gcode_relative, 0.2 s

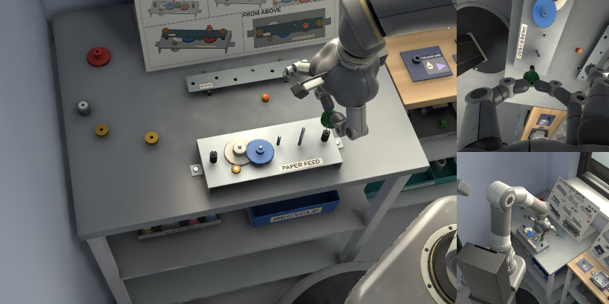R 393 -106 130, 4 -3 -100, 94 -35 5, 8, tips 0 -19 158, 30 103 172, 0 13 161, -30 101 173. Base. Camera 144 446 1004, 32 -37 -87, -71 -70 4

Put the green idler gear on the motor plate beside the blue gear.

G91 G1 X29.7 Y33.2 Z-2.8 A0.2 B0.0 C-3.2 S0.0
